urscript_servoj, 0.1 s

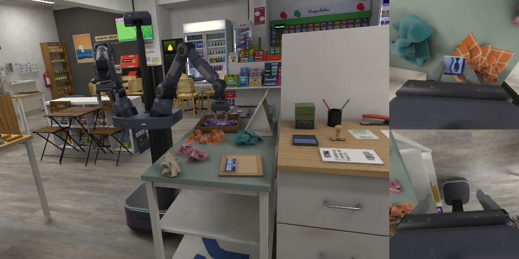R joints -47 35 -18 83 -7 74 34, 446 4 306, 0 0 -100, 0 -100 0, 110. L joints 53 20 -22 96 2 46 -65, 195 615 133, 0 0 -100, 14 -99 0, 49. Torso joints 558. Base. Camera 1772 999 576, -90 -32 -28, -31 95 -8
servoj([-0.8130, 0.6151, -0.3112, 1.4467, -0.1260, 1.2880, 0.5860]) # right
rq_move(0) # right
servoj([0.9247, 0.3567, -0.3846, 1.6719, 0.0384, 0.8030, -1.1424]) # left
rq_move(142) # left
set_torso([0.558])
set_base([0.000, 0.000, 0.0000])

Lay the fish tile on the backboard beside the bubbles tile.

servoj([-0.8138, 0.6141, -0.3114, 1.4488, -0.1265, 1.2872, 0.5868]) # right
servoj([0.9256, 0.3557, -0.3843, 1.6729, 0.0391, 0.8029, -1.1439]) # left
rq_move(156) # left
set_base([0.050, 0.006, -0.0004])
